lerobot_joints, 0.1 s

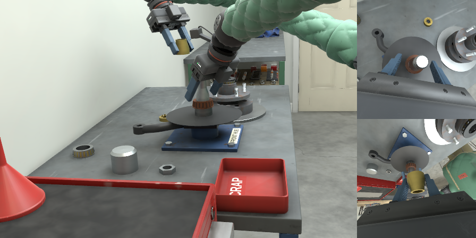R joints 127 52 -111 100 -32 85 -76, 690 -215 231, -30 50 -81, -86 -51 0, 42. L joints 126 29 -112 120 -83 41 32, 659 -103 126, 30 -51 -81, -86 -51 0, 75. Torso joints 447. Camera 827 935 373, -9 -95 -29, -99 12 -7
{"right_j1.pos": 126.8, "right_j2.pos": 51.8, "right_j3.pos": -111.3, "right_j4.pos": 100.3, "right_j5.pos": -32.5, "right_j6.pos": 85.2, "right_j7.pos": -76.0, "right_grip.pos": 38, "left_j1.pos": 126.4, "left_j2.pos": 29.1, "left_j3.pos": -111.9, "left_j4.pos": 119.6, "left_j5.pos": -82.6, "left_j6.pos": 40.8, "left_j7.pos": 32.0, "left_grip.pos": 68, "t1.pos": 447.4}

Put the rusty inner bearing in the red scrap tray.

{"right_j1.pos": 126.8, "right_j2.pos": 51.9, "right_j3.pos": -111.3, "right_j4.pos": 100.4, "right_j5.pos": -32.5, "right_j6.pos": 85.1, "right_j7.pos": -76.0, "right_grip.pos": 29, "left_j1.pos": 125.9, "left_j2.pos": 28.9, "left_j3.pos": -112.8, "left_j4.pos": 120.1, "left_j5.pos": -84.4, "left_j6.pos": 39.9, "left_j7.pos": 33.5, "left_grip.pos": 68, "t1.pos": 447.9}
